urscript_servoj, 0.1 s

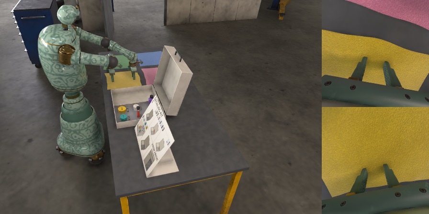R joints 82 1 -110 91 -131 85 -109, 361 51 13, -1 0 -100, 0 -100 0, 40. L joints 72 6 -82 55 95 -96 78, 553 47 13, 0 0 -100, 0 -100 0, 41. Torso joints 334. Base. Camera 292 -1871 1160, 21 76 -61, 97 -25 1
servoj([1.4295, 0.0152, -1.9161, 1.5957, -2.2792, 1.4771, -1.8974]) # right
rq_move(162) # right
servoj([1.2523, 0.0978, -1.4298, 0.9539, 1.6578, -1.6676, 1.3695]) # left
rq_move(161) # left
set_torso([0.334])
set_base([0.000, 0.000, 0.0000])

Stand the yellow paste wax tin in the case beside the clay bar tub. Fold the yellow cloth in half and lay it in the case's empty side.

servoj([1.4263, 0.0148, -1.9185, 1.5888, -2.2774, 1.4760, -1.9016]) # right
rq_move(163) # right
servoj([1.2495, 0.0950, -1.4300, 0.9464, 1.6536, -1.6611, 1.3624]) # left
rq_move(162) # left
set_base([0.000, 0.000, -0.0002])
